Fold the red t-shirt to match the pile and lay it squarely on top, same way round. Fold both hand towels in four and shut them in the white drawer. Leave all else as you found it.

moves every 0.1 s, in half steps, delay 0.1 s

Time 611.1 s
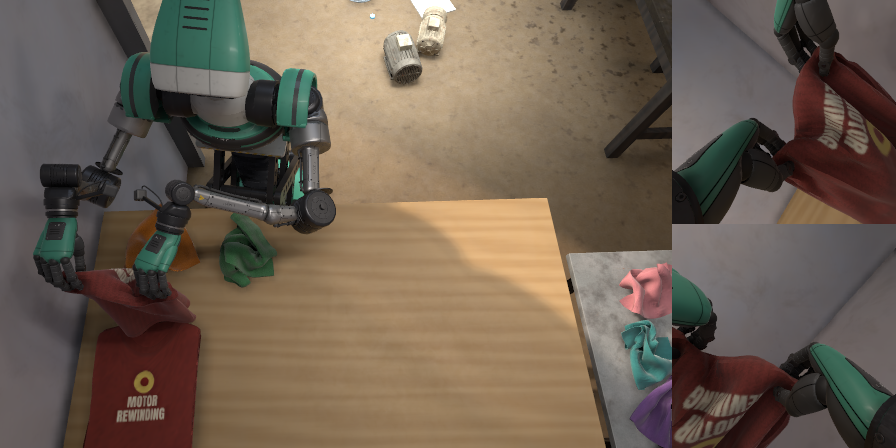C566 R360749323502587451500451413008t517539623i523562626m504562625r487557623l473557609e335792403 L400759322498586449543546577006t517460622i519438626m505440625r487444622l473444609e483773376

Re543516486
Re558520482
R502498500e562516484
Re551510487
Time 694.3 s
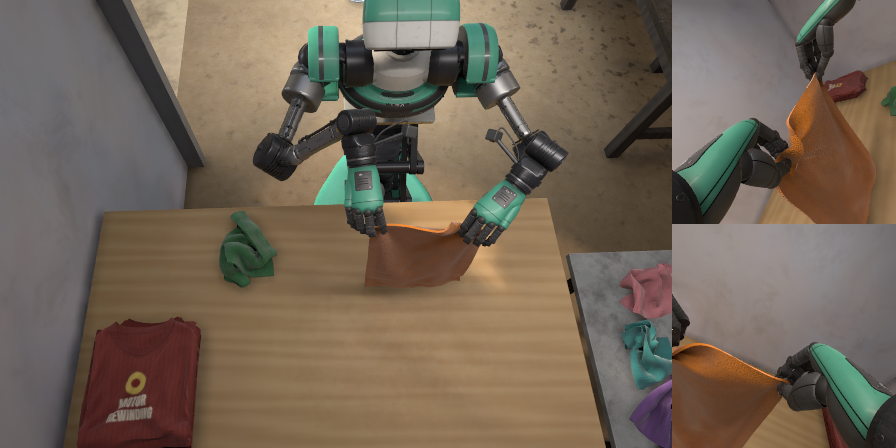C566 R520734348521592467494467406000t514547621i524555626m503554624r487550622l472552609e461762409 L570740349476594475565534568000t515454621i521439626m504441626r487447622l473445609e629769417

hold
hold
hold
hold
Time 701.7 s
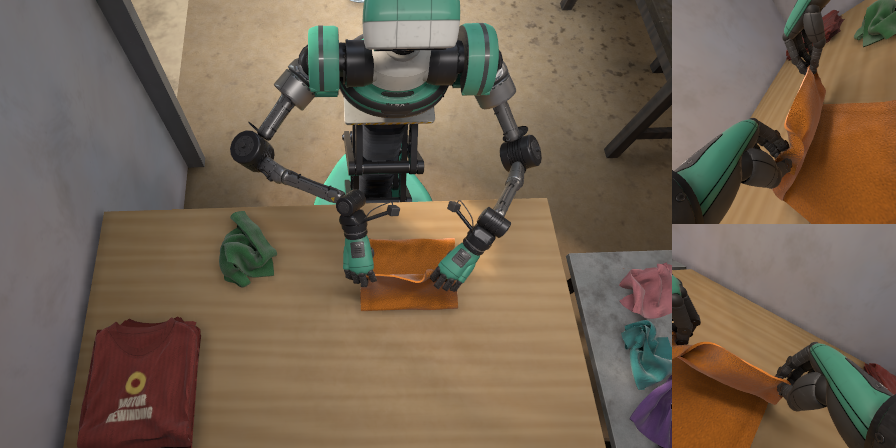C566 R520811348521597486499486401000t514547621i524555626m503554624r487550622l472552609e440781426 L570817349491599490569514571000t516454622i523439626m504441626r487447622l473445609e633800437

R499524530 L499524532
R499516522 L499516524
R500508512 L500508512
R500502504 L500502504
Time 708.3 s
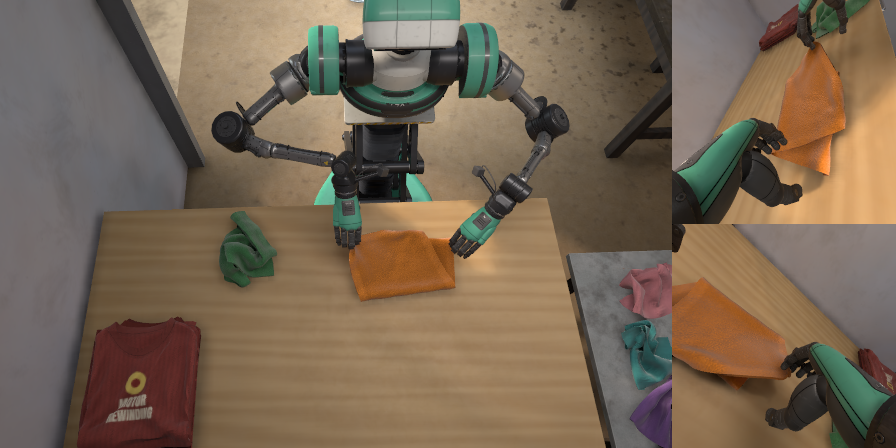C566 R509818382500600500511500401063t515508624i520583626m504589626r487586622l472588609e428778439 L590818376500600500575500566062t515491625i521415626m504415625r487415622l472412609e653794458

Ri500499500m501500500
Rm501499500
Ri500500499
Ri500501499m501498499
hold
Ri500502500
Ri499503500m500498500
Ri499504500m500497500
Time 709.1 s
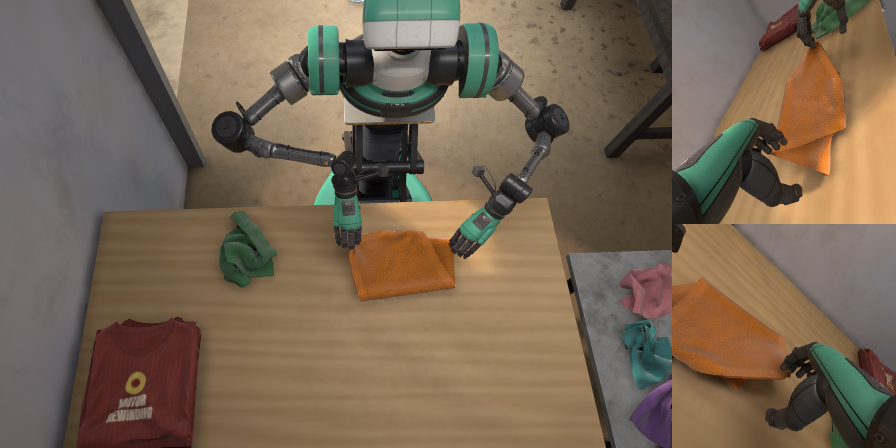C566 R509818382500600500511500401062t515508624i521583625m504587625r487586622l472588609e428778439 L590818376500600500575500566062t515492625i521415626m504415625r487415622l472412609e653794458

hold
Ri500504500
Ri500504501m501496500
Ri500504501
hold
Rm500497500
Ri499505499l500499500
R500498498t500502500i500499499m500497500r500498500l500498500
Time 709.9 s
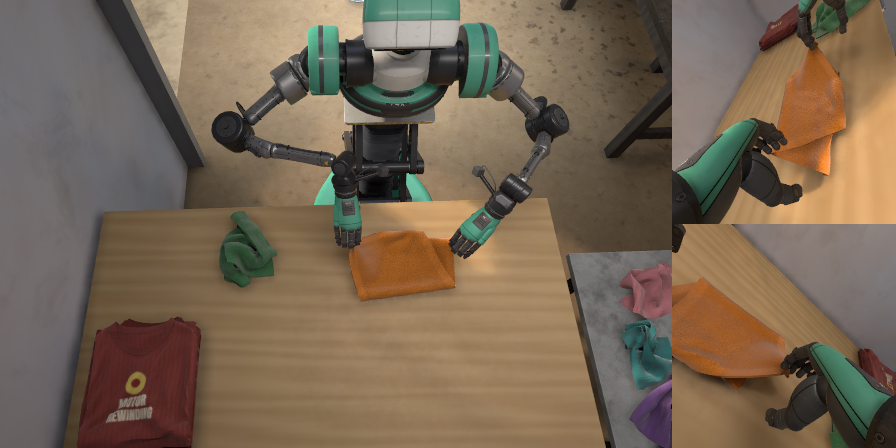C566 R509818382500600500511500401063t515508624i521587626m504585625r487586622l472588609e428778439 L590818376500600500575500566062t515492625i521415626m504415625r487415622l472412609e653794458

R500498496t500503500i500497500r500497500l500498500e500494496
R500498494t500505500i500495500m500495500r500495500l500495500e500494496
R500500492t500505500i500494500m500495500r500495500l500495500e502496496
R502500490t500504500i500490500m500495500r500495500l500495500
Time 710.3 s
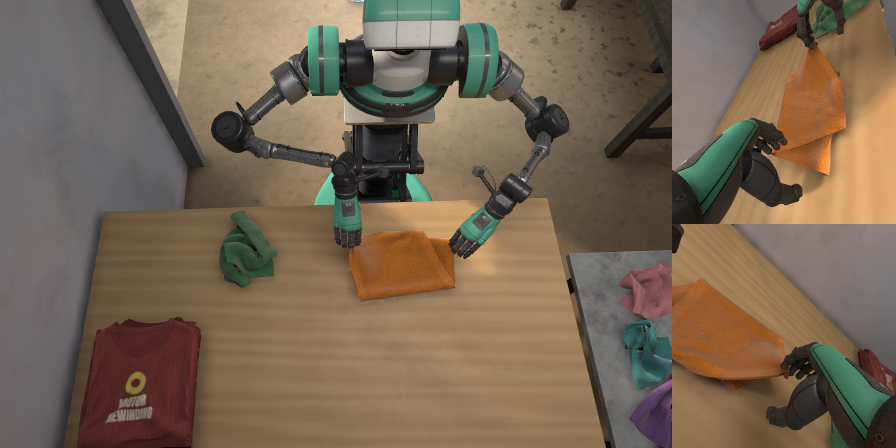C566 R509818381500600500511500401054t515513624i521582625m504579625r487581622l472582609e428777438 L590818376500600500575500566062t515492625i521415626m504415625r487415622l472412609e653794458

R502500490t500504500i500495500m500495500r500495500l500495500
R500500490t500509500i500495500m500495500r500495500l500495500
R500498490t500509500i500494500m500495500r500494500l500494500
R500498490t500511500i500489500m500495500r500494500l500495500
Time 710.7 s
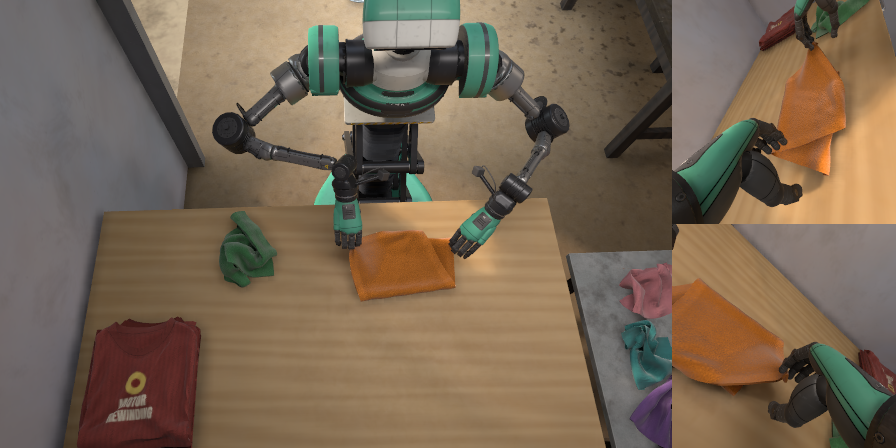C566 R510818379500600500511500401038t515521624i522574626m504573625r487574622l472575609e428778437 L590818376500600500575500566062t515492625i521415626m504415625r487415622l472412609e653794458

R502498490t500504500i499494500m500495500r500494500l500494500
R502500490t500507500i499494500m500491500r500491500l500495500
R502500490t500504500i500493500m500495500r500494500l500494500
R500500490t500509500i500491500m500491500r500494500l500491500
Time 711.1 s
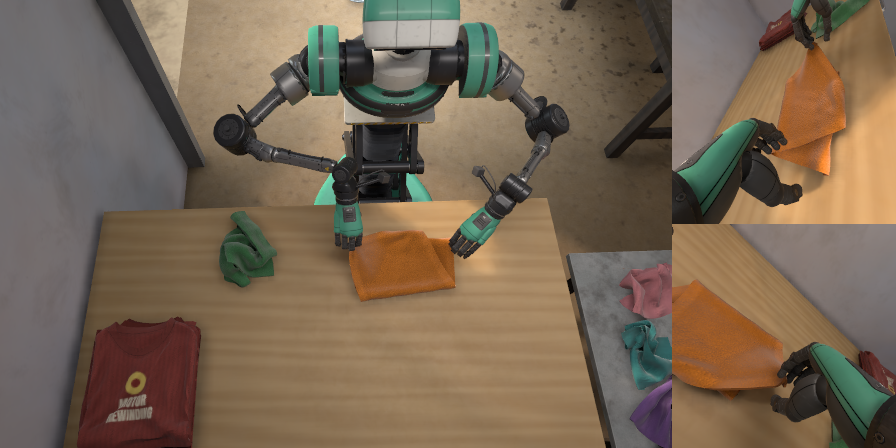C566 R510818377500600500511500401019t515530625i521564626m504564625r487565622l472567609e429778436 L590818376500600500575500566062t515492625i521415626m504415625r487415622l472412609e653794458

R500500490t500504500m500495500r500494500l500495500
R500498490t500505500i500493500m500495500r500494500l500495500
R502498494t500505500i500493500m500495500r500494500l500495500
R502498496t500505500i500493499m500495500r500494500l501495500
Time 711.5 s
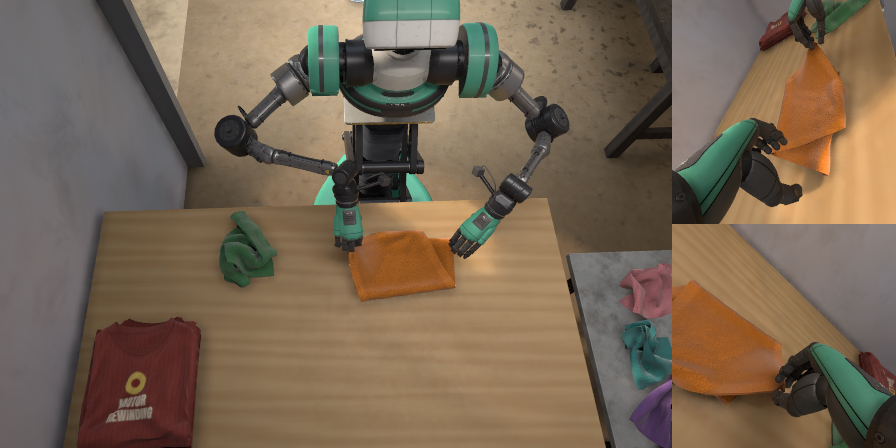C566 R510818375500600500511500401007t515535625i521556626m504557625r487558622l472560609e430778436 L590818376500600500575500566062t515492625i521415626m504415625r487415622l472412609e653794458

Rt500505500i500492499m500495500r500494500l501495500
Rt500506500i500493499m500495500r500494500l500495500
Rt500506500m500494500r500494500l500495500
Rt500507500i500496499m501494500r500495499l500495500
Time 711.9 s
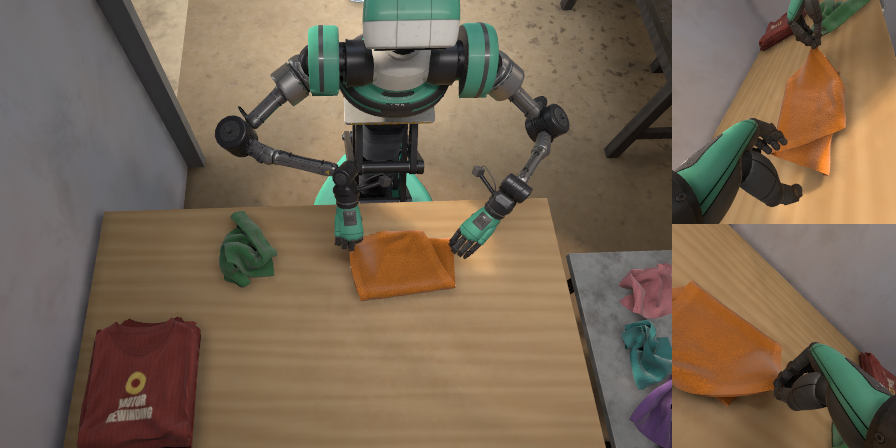C566 R510818375500600500511500401000t515540626i522549625m503552626r487550622l472554609e430778435 L590818376500600500575500566062t515492625i521415626m504415625r487415622l472412609e653794458

Rt500508499i499499500m501496499l500495500
Rt501513495i499494498m501495497
Rt502524491i498489495m501490495
Rt502528489i498486494m501488495
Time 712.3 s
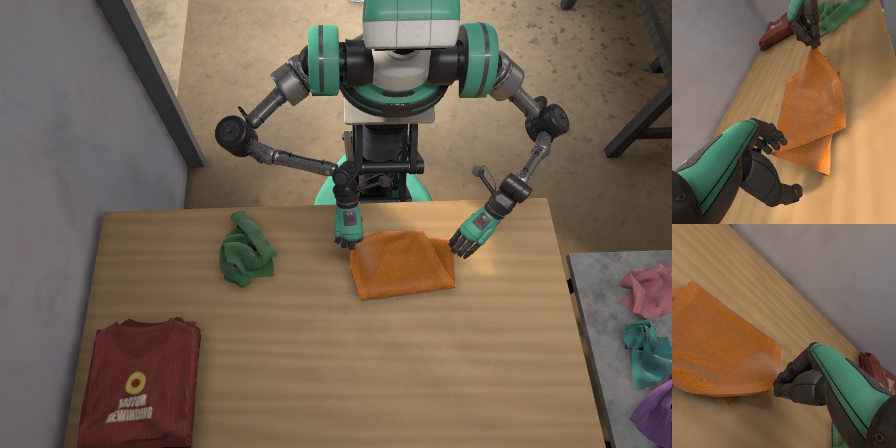C566 R510818375500600500511500401000t515542626i521549625m504551627r487547621l472549609e430778435 L590818376500600500575500566062t515492625i521415626m504415625r487415622l472412609e653794458

hold
hold
hold
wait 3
R508496498498498500500 L508494500502496504500i500501500
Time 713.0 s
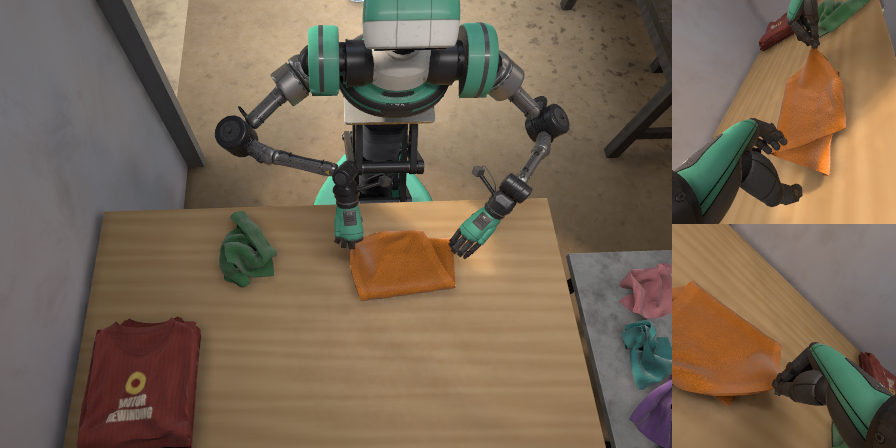C566 R510818375500600500511500401000t515543625i523548625m504551628r487547621l472549609e430778435 L590818376500600500575500566062t515492625i521415626m504415625r487415622l472412609e653794458

R516490494496498500500 L518488499502490510500t500498500i500502500m500502500r500502500l501502500
R526476489492496498500 L530478497501482518500t500495500l501503500
R532462487490496498500 L536472497503478522500t500498500m500502500l500501500
R534450487490494498500 L536468497503478522500t500495500i500503500m500502500r500501500l500501500
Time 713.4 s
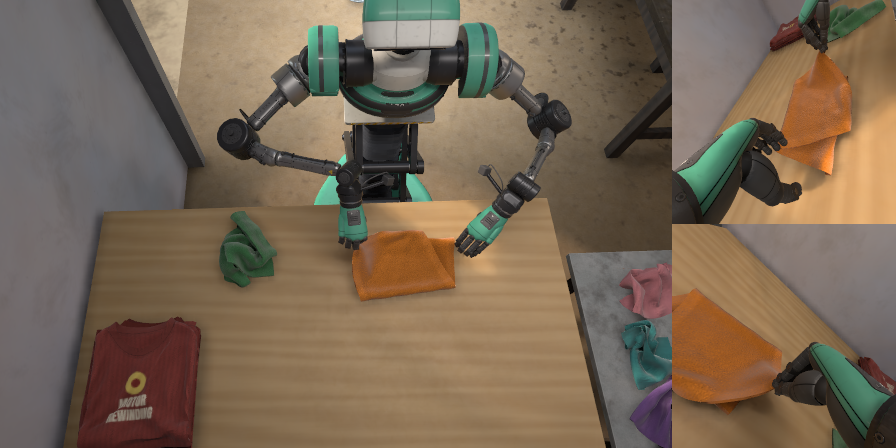C566 R515814373501600496513496401000t515543625i523548625m504551628r487547621l472549609e433779432 L594814376489599501568507573057t515488625i521416626m504417625r487416622l473414610e656792462

R532444487490494500500 L530468497503478522500t501489499i500507500m500504500r500502500l500502500
R528442487492494500500 L522468495503480520500t500499500i500501500m500501500
R526442487492496498500 L516470494503480518500i500499500m500501500r500502500
R524440489492496498500e519480473 L514470494503482518500i500499500l500501500
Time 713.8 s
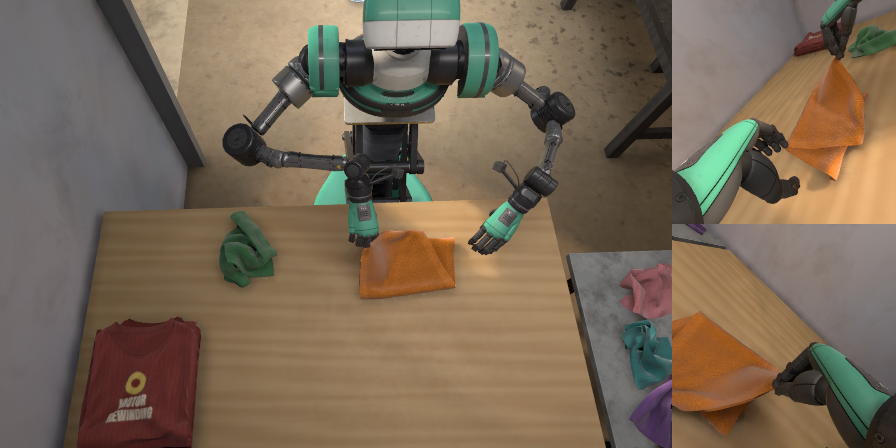C566 R521803370502599490517490402000t515543625i523548625m504550627r487547621l472549609e437777427 L599808375475597500555514582051t515485624i521419626m504419625r487418622l473416610e658791466

R522440489492496498500e517478474 L510470496503482518500m500501500
R520442491492494500500e515478478 L506472496507484520500
R516444490492492498500 L504472496509486524500t500499500r500501500l500501500
R514446492492492498500 L504476496511486528500
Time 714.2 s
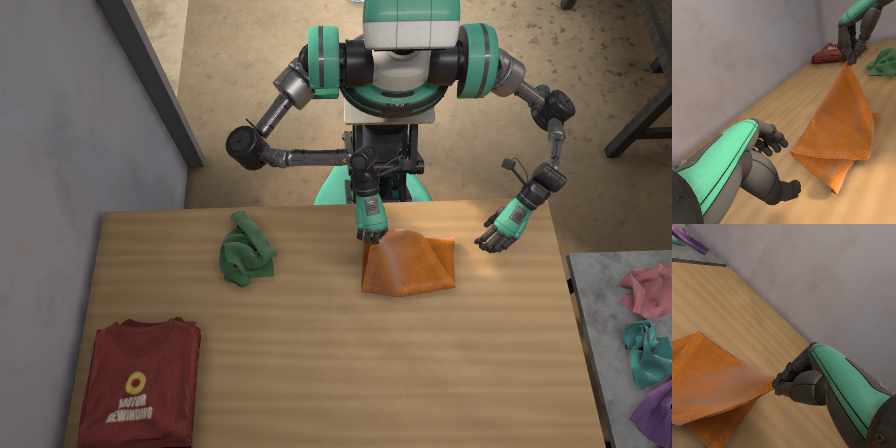C566 R525791367503599485520484403000t515543625i523548625m504550627r487547621l472549609e440773423 L600802374462592501543517589052t515486625i521420626m504420625r487419622l473417610e658792468

R512446492492492498500 L502476494511486528500i500501500
R512442492492490498500 L502476494513486528500m500501500
R512438492492490498500 L502476494513488528500r500501500
R512436492492492496500 L502476496513488528500
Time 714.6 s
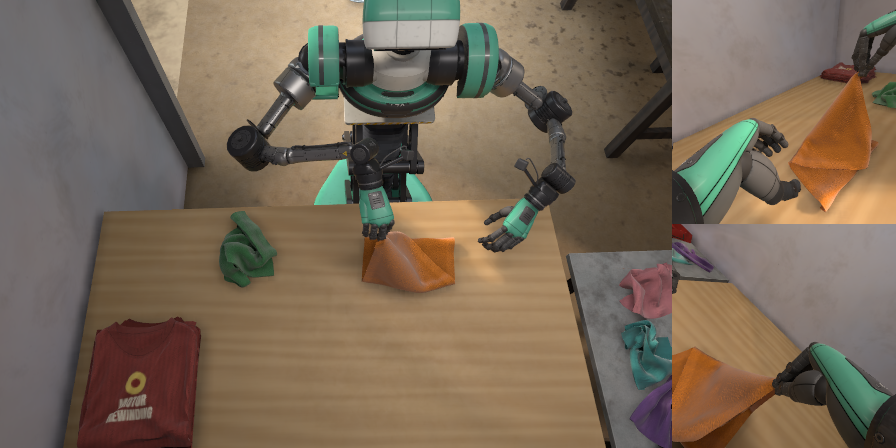C566 R528780365506598480526479406000t515543625i523548625m504550628r487547621l472549609e442770420 L600797373444583504531517594050t515486625i521421626m504420625r487420622l473418610e656794468

R512436492492492496500 L500476496511488528500
R510436492492492498500 L500476496511488526500
R510434494492492498500 L498478496511490524500t500499500i500501500r500501500l500501500
R508434494494492498500e510470488 L498478494509490522500m500501500
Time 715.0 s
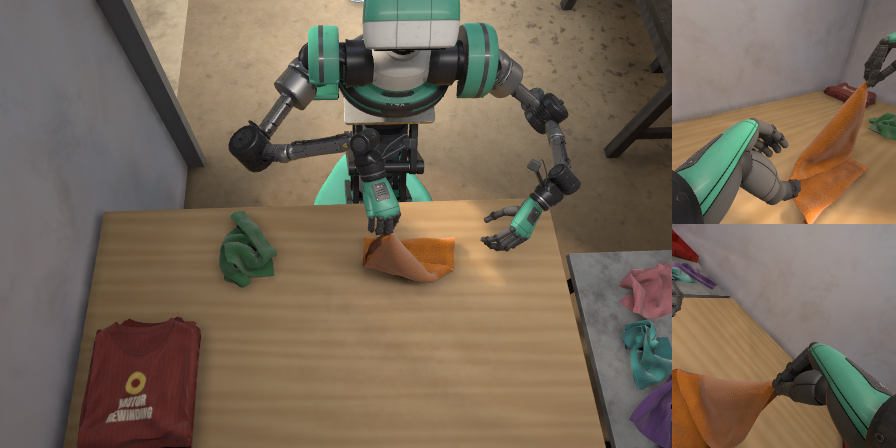C566 R530767364509596475531474409000t515543625i523548625m504550628r487547621l472549609e445765418 L599792372429570505520514597050t515485625i521421626m504421625r487420622l473418610e655796469

R508436494494494498500e510468488 L498478494509490522500
R508434494494494498500 L496478496509490524500
R508436494494494498500 L496478496509490522500i500501500
R506434494494492498500 L496478496509490522500
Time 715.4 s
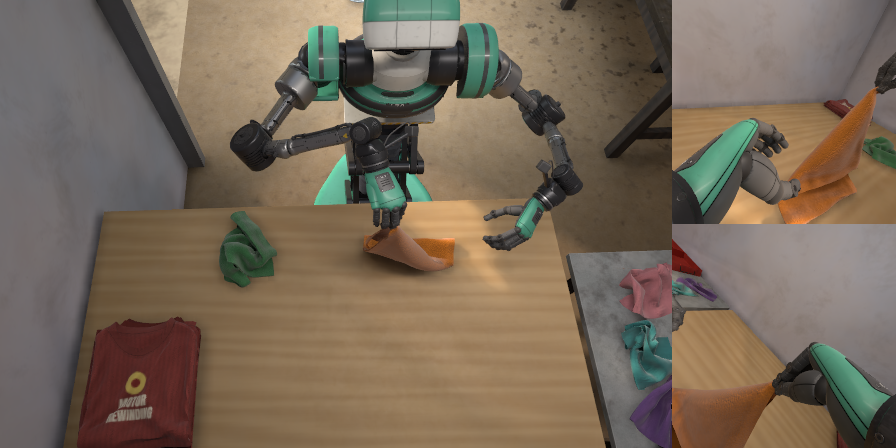C566 R532754362512595472534470411000t515544625i523548625m504551628r487547621l472549609e447759415 L598787371419558503511510599048t515485625i521422626m504421625r487421622l473419610e653798469

R506434494494492498500 L496476496509490520500
R506434494492494498500 L494478498509490520500
R508436494494494498500 L494478498509492520500t500499500m500501500l500501500
R506434494494494498500 L492480496509492520500
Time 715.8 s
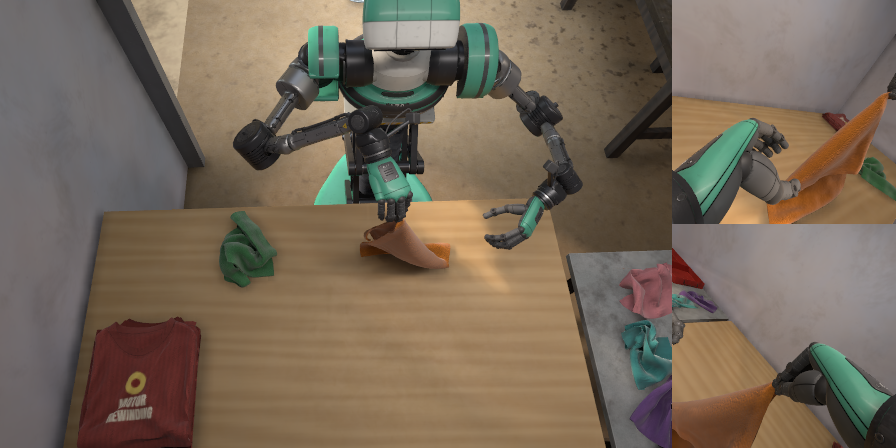C566 R533741361515594469538466414000t515544625i523548625m504551628r487547621l472549609e450754413 L597782370411546501504505600048t515485625i521422626m504422625r487421622l473419610e652800469

R506436494494494498500 L492480496507492520500e498504504
R504446496494496498500 L492484498506492516500
R504460498 L496488500504494512500
R502478500498498500500 L498492500
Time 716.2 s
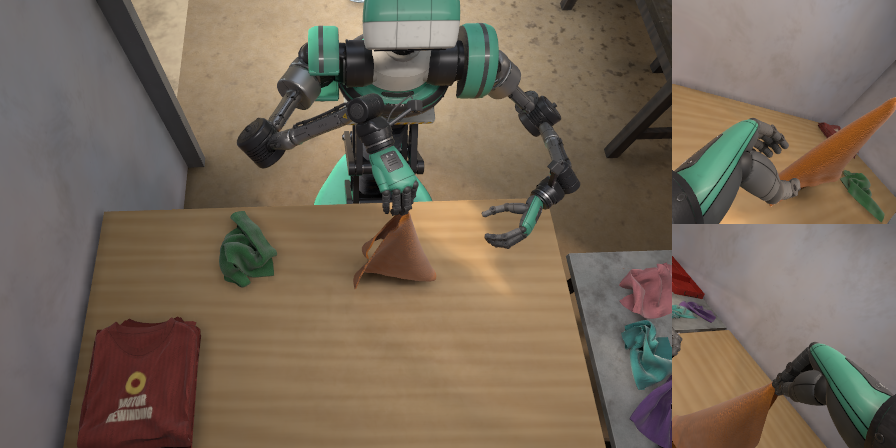C566 R535730359517593466540462416000t515544625i523548625m504551628r487547621l472549609e454749412 L595779369406535498498501600047t515484625i521422626m504422625r487421622l473420610e652801470

L500496500502500502500
hold
hold
hold
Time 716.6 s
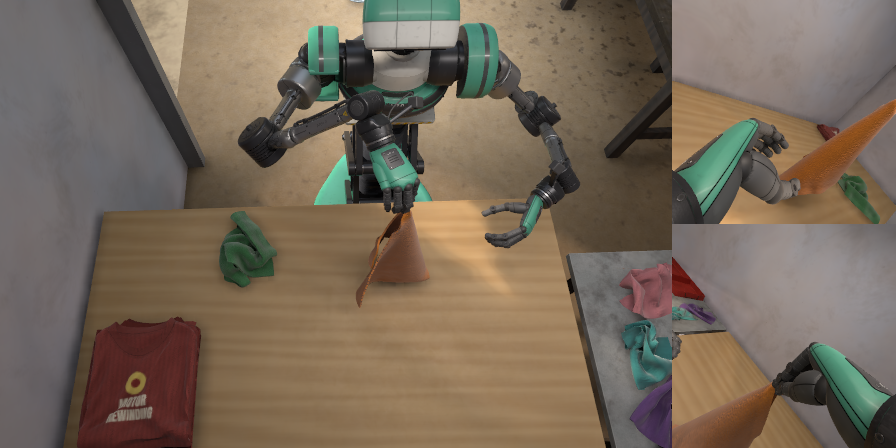C566 R535729359517593466541462417000t515544625i523548625m504551628r487547621l472549609e454749412 L595778369406534499498500600047t515484625i521422626m504422625r487421622l473420610e652801470

hold
hold
hold
hold
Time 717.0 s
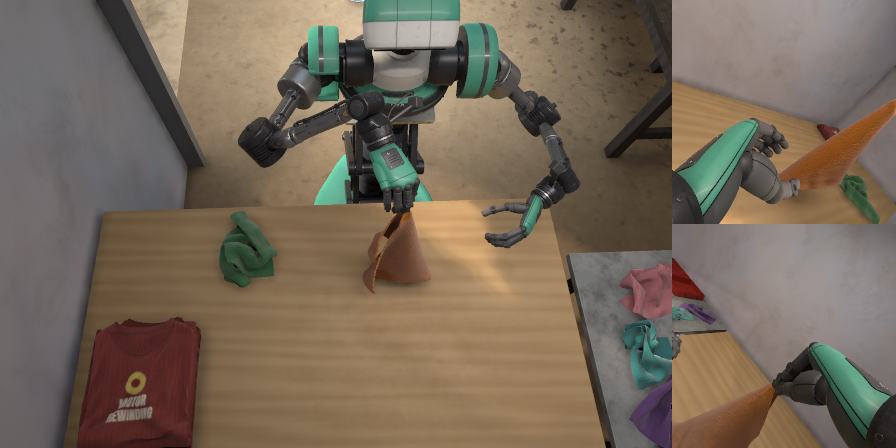C566 R535729359517593466541462417000t515544625i523548625m504551628r487547621l472549609e454749412 L596778369406534499498500600047t515484625i521422626m504422625r487421622l473420610e652801470

hold
hold
hold
hold
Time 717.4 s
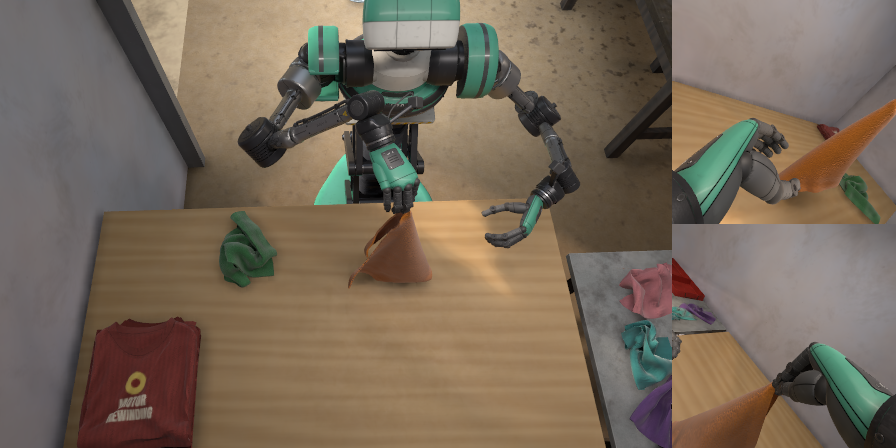C566 R535729359517593466541462417000t515544625i523548625m504551628r487547621l472549609e454749412 L596778369406534499498500600047t515484625i521422626m504422625r487421622l473420610e652801470

hold
hold
hold
hold
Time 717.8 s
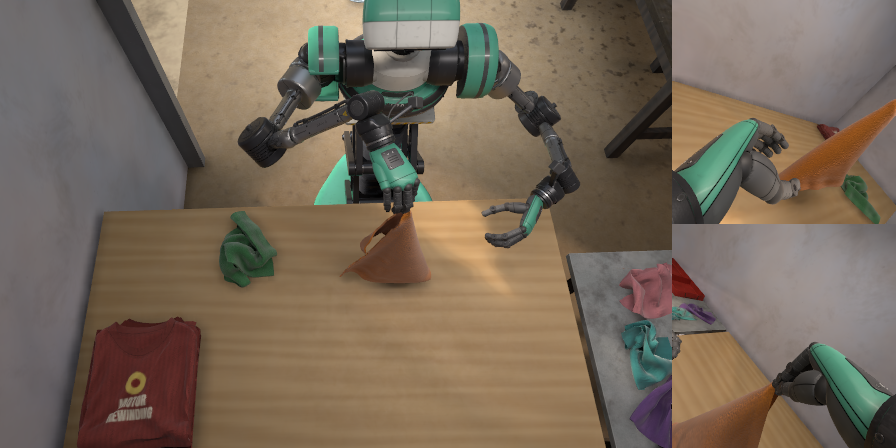C566 R535729359517593466541462417000t515544625i523548625m504551628r487547621l472549609e454749412 L595778369406534499498500600047t515484625i521422626m504422625r487421622l473420610e652801470

hold
hold
hold
hold
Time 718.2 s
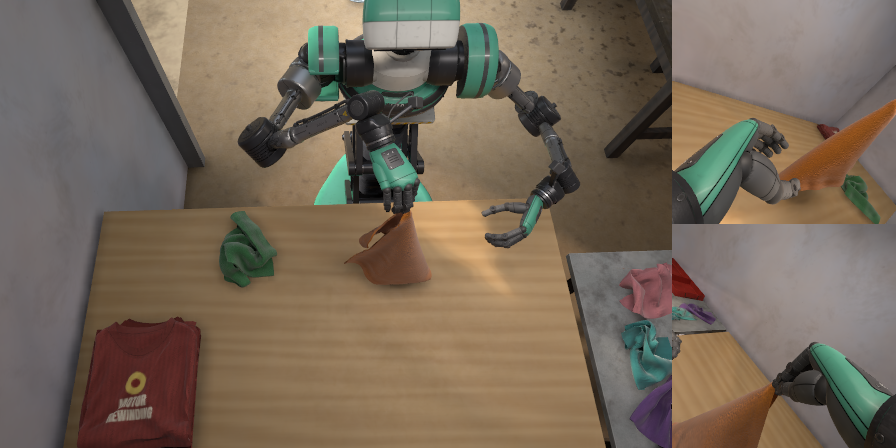C566 R535729359517593466541462417000t515544625i523548625m504551628r487547621l472549609e454749412 L595778369406534499498500600047t515484625i521422626m504422625r487421622l473420610e652801470

hold
hold
hold
hold
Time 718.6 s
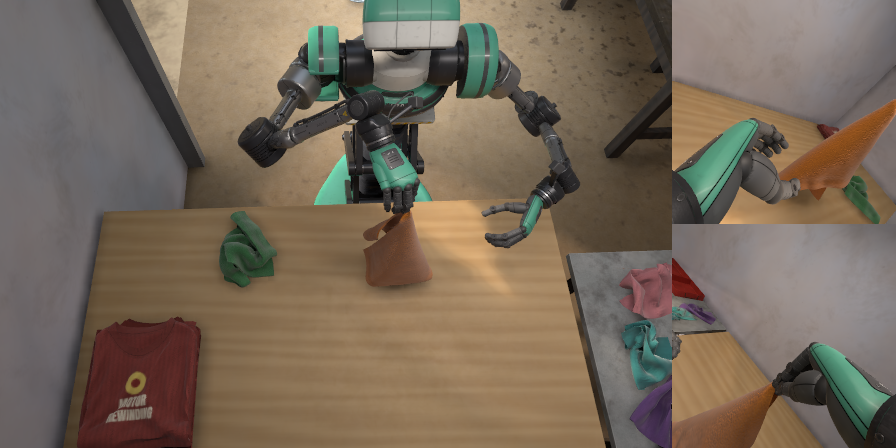C566 R535729359517593466541462417000t515544625i523548625m504551628r487547621l472549609e454749412 L595778369406534499498500600047t515484625i521422626m504422625r487421622l473420610e652801470

hold
hold
hold
hold
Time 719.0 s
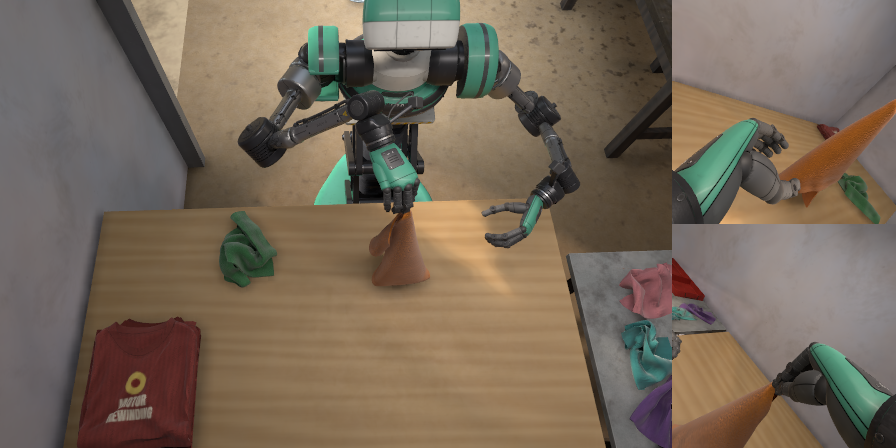C566 R535729359517593466541462417000t515544625i523548625m504551628r487547621l472549609e454749412 L596778369406534499498500600047t515484625i521422626m504422625r487421622l473420610e652801470

hold
hold
hold
hold
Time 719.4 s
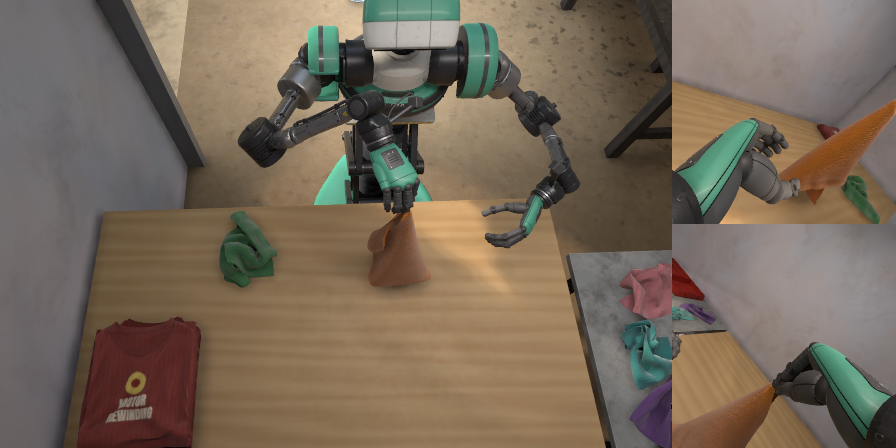C566 R535729359517593466541462417000t515544625i523548625m504551628r487547621l472549609e454749412 L596778369406534499498500600047t515484625i521422626m504422625r487421622l473420610e652801470

hold
hold
hold
hold
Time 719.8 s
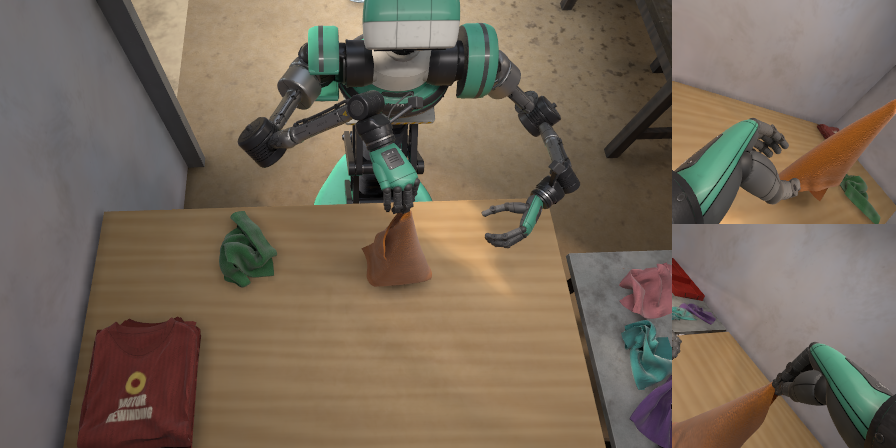C566 R535729359517593466541462417000t515544625i523548625m504551628r487547621l472549609e454749412 L595778369406534499498500600047t515484625i521422626m504422625r487421622l473420610e652801470

hold
hold
hold
hold
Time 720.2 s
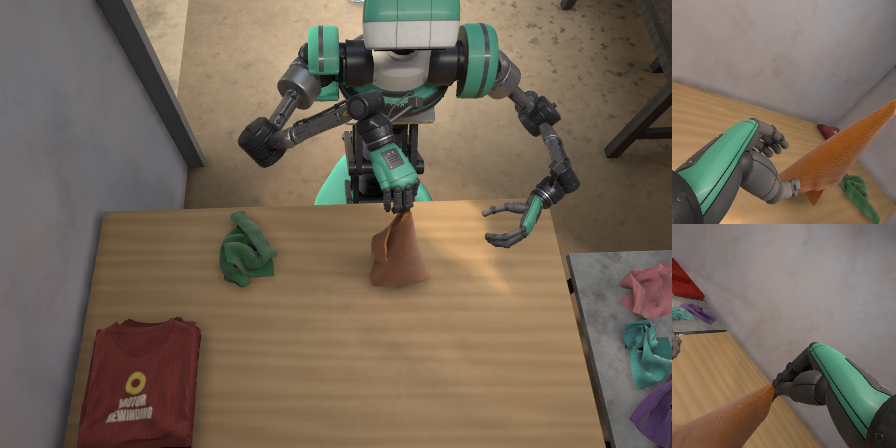C566 R535729359517593466541462417000t515544625i523548625m504551628r487547621l472549609e454749412 L595778369406534499498500600047t515484625i521422626m504422625r487421622l473420610e652801470

hold
hold
hold
R500498502500494500500
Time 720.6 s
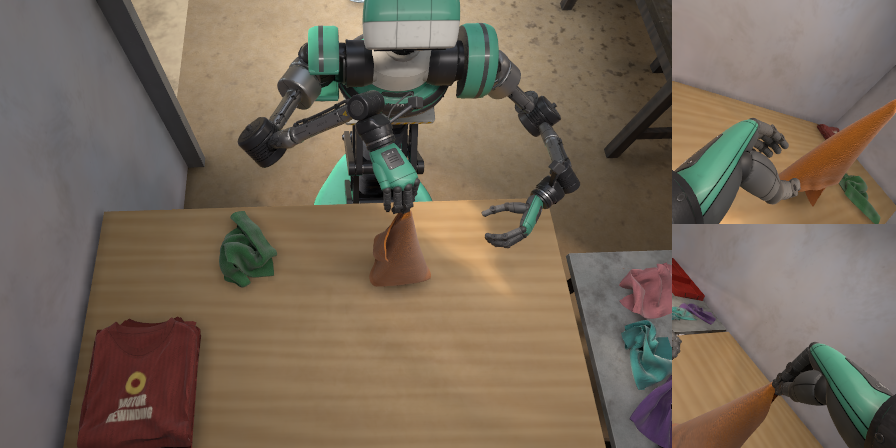C566 R535729359517593466541462417000t515544625i523548625m504551628r487547621l472549609e454749412 L595778369406534499498500600047t515484625i521422626m504422625r487421622l473420610e652801470

R500496502500488500500
R498494502500480500500
R498492502500474500500
R498492502500472500500
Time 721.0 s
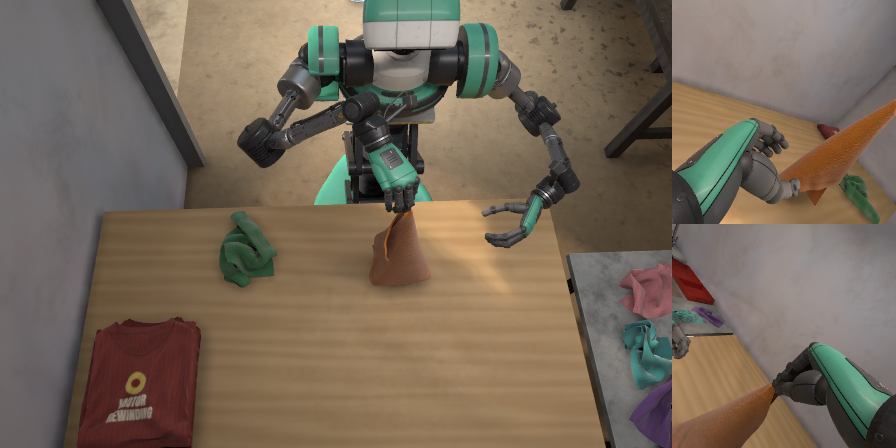C566 R535728360521593469553462424000t514544625i523548625m504551628r487547621l472549609e453750412 L595778369406534499498500600047t515484625i521422626m504422625r487421622l473420610e652801470

R498492504500472500500e492506504
R498492504500470500500e492504504
R498492504500470500500
R498492504500470500500
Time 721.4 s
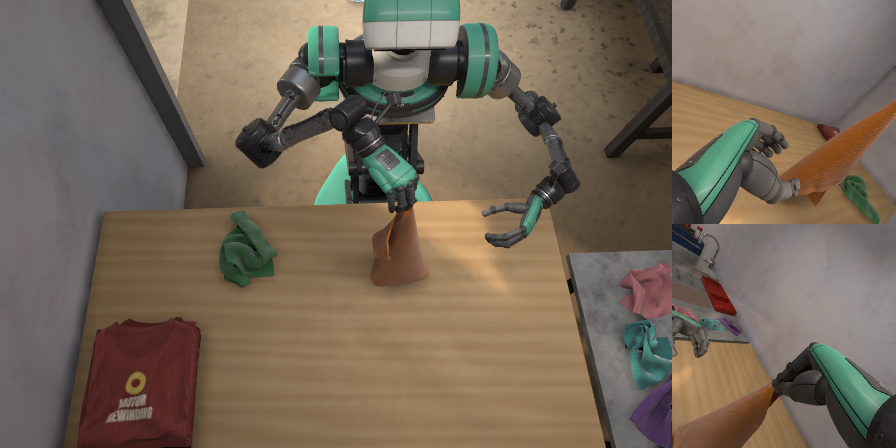C566 R534727360527593473565462434000t514544625i523548625m504551628r487547621l472549609e452751412 L595778369406534499498500600047t515484625i521422626m504422625r487421622l473420610e652801470

R500492504500472500500
R500492502500472500500
R500492504500470500500
R500492504500470500500
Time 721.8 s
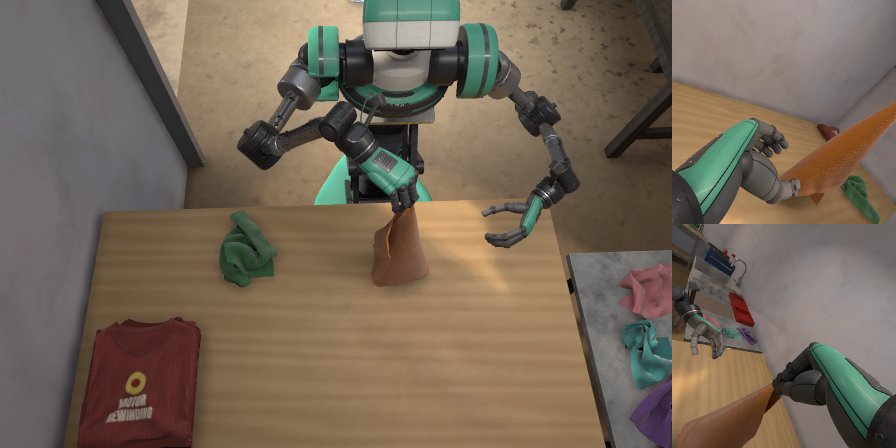C566 R535726361531593479577462448000t515544625i523548625m504551628r487547621l472549609e453753412 L596778369406534499498500600047t515484625i521422626m504422625r487421622l473420610e652801470

R498492504500470500500
R500492502500472500500
R498492502500472500500
R500492502500472500500
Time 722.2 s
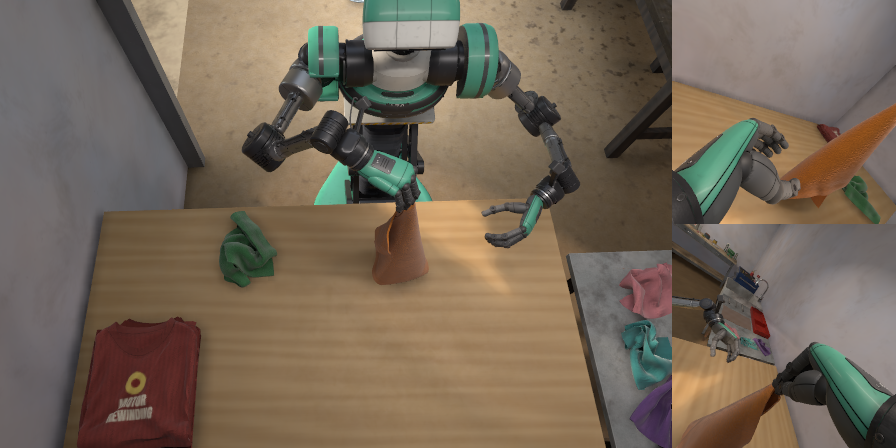C566 R535725362535592485585462465000t515544625i523548625m504550628r487547621l472549609e456753410 L595778369406534498498500600047t515484625i521422626m504422625r487421622l473420610e652801470

R500492504500470500500
R500492504500470502500
R500492504500470502500
R500490502500472500500
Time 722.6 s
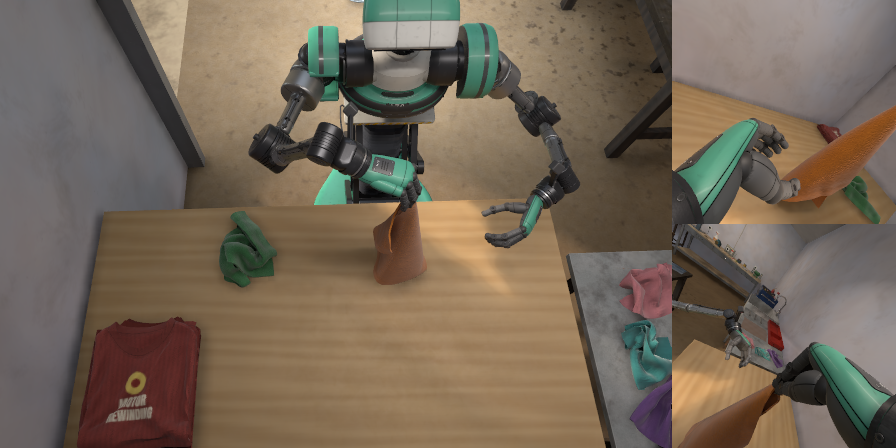C566 R535723363537593493591462483000t515544625i523548625m504550628r487547621l472549609e461751408 L595778369406534499498500600047t515484625i521422626m504422625r487421622l473420610e652801470

R500492502500472500500
R500492502500472500500
R498492504500470502500
R500492504500470502500
